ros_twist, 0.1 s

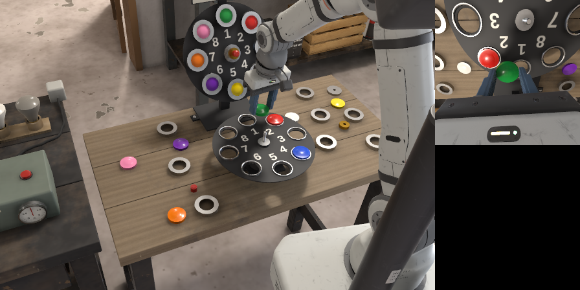R 531 147 127, 9 3 -100, -29 96 0, 43. Camera -356 446 847, 72 -15 -68, -18 -98 2

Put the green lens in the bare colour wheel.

twist: {linear: {x: 0.014, y: 0.090, z: -0.055}, angular: {x: -0.06, y: 0.05, z: -0.15}}
gripper: {position: 0.039}
